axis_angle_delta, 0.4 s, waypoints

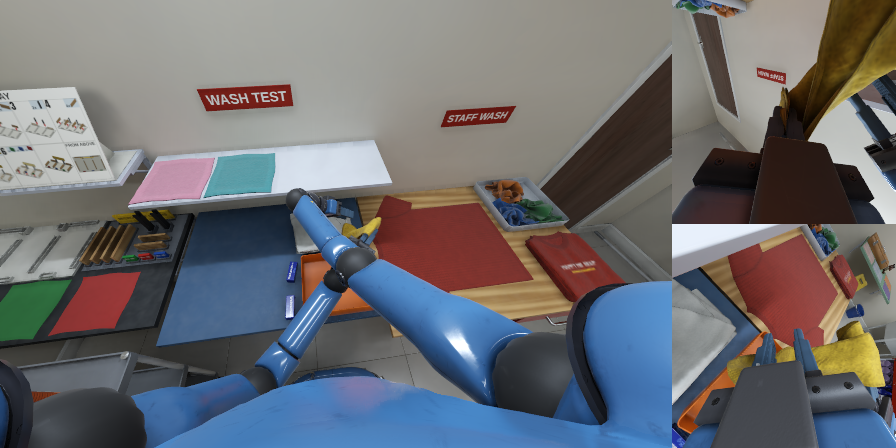R 657 -110 1103, 16 -77 -62, -47 -61 64, 28. L 547 -182 1131, 76 -65 -3, 64 75 16, 7. Base. Head -6 52. Camera 105 -8 1761, 61 -7 -79, -11 -99 0

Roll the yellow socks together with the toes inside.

right position: -0.2 0.4 0.6; rotation: 0.49 0.11 0.86 0.4; gripper: 4.3
left position: -0.1 0.0 0.0; rotation: 0.34 0.90 0.27 0.5; gripper: 0.0
base: 0.0 0.0 0.0
head: 0.1 0.1
